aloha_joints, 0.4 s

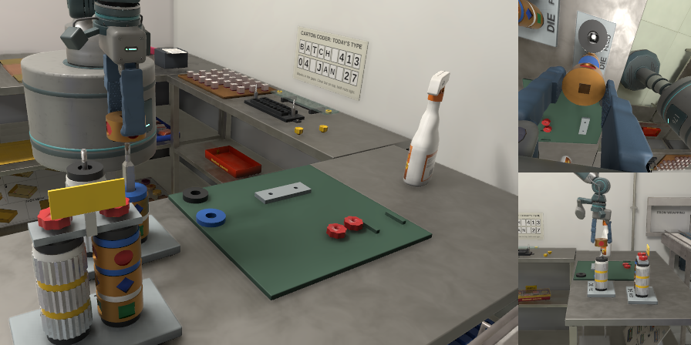R joints 35 37 89 -1 60 -100, 501 -341 236, -10 5 -99, -90 42 11, 60. Torso joints 249. Camera 1083 -844 477, -48 78 -41, 83 55 7
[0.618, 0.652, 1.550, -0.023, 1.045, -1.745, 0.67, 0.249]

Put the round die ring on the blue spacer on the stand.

[0.620, 0.689, 1.580, -0.020, 0.962, -1.738, 0.49, 0.249]
